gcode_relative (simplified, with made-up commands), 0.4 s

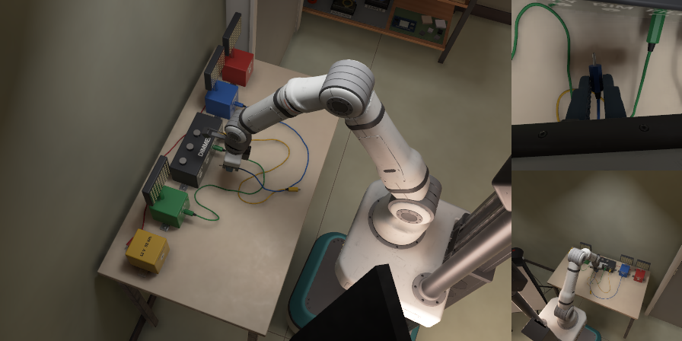R 573 33 82, 13 4 -99, 28 -96 0, 13. Base. Camera 228 683 1416, 18 -44 -88, -90 -43 3

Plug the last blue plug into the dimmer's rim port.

G91 G1 X26.3 Y-3.7 Z-17.3 A-0.1 B0.3 C-8.9 S0.3
